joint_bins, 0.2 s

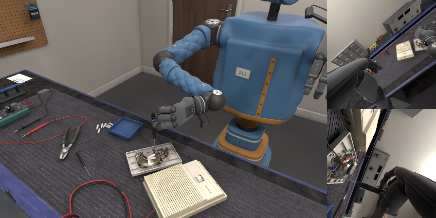R joints 85 18 -93 91 -10 -106 24, 655 -182 138, 38 -91 -18, 91 33 25, 0, tips 17 34 108, 25 55 109, 6 45 64, -14 43 56. L joints 114 51 -67 125 85 -103 71, 439 202 280, 0 0 -100, -100 0 0, 96, tips 17 13 122, 29 -106 123, 6 -107 125, -18 -107 121. Torso joints 328. Camera 1105 159 548, -69 -46 -55, -55 83 0

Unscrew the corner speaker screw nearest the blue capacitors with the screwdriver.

128 145 123 151 120 148 130 0 128 128 128 128 128 128 128 128 128 128 128 128 128 128 128 128 128 128 128 255 128 128 128 128 128 128 128 128 128 128 128 128 128
